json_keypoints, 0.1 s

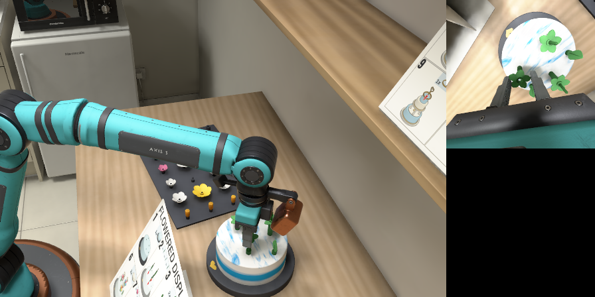R 801 -214 156, 0 1 -100, 39 92 1, 38. Camera 670 -948 982, 7 79 -61, 100 -8 1
{"arm": {"points": [801.1, -215.6, 275.6, 790.0, -241.2, 155.3, 812.6, -187.5, 155.9]}}

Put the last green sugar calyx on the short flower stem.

{"arm": {"points": [801.1, -216.7, 273.0, 790.5, -241.9, 152.8, 812.3, -190.1, 153.2]}}
